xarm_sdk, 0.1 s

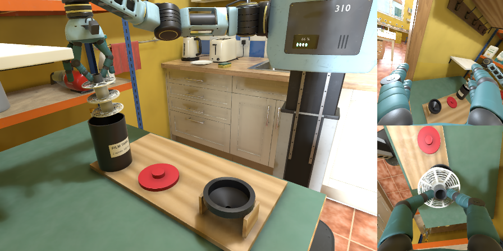R 521 -509 291, -2 1 -100, 94 -34 -2, 18, tips 17 -17 130, 19 18 132, -19 56 131, -19 -56 131. L 487 122 507, 75 -65 -7, -59 -72 35, 112, tips 19 66 131, 19 -66 131, -19 -66 131, -19 66 131. Base. Camera 921 17 410, -78 -47 -42, -50 87 -5
right.set_servo_cartesian([520.8, -509.2, 291.1, -178.9, -0.4, 70.0])
right.set_gripper_position(139)
right.move_thumb(17.3, -16.7, 129.5)
right.move_index(18.6, 17.8, 131.7)
right.move_middle(-18.6, 56.2, 131.5)
right.move_ring(-18.6, -55.8, 131.4)
left.set_servo_cartesian([486.6, 122.1, 507.1, 101.6, -68.8, 38.2])
left.set_gripper_position(850)
left.move_thumb(18.6, 66.1, 131.0)
left.move_index(18.6, -66.1, 131.0)
left.move_middle(-18.6, -66.1, 131.0)
left.move_ring(-18.6, 66.2, 131.0)
base.move(0.0, 0.0, 0.0)

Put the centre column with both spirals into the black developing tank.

right.set_servo_cartesian([521.9, -512.0, 284.2, -179.3, 0.0, 70.0])
right.set_gripper_position(29)
right.move_thumb(17.6, -2.4, 123.8)
right.move_index(18.6, -2.3, 123.5)
right.move_middle(-18.6, 56.1, 131.5)
right.move_ring(-18.6, -56.1, 131.4)
left.set_servo_cartesian([486.3, 122.4, 507.2, 101.4, -68.9, 38.4])
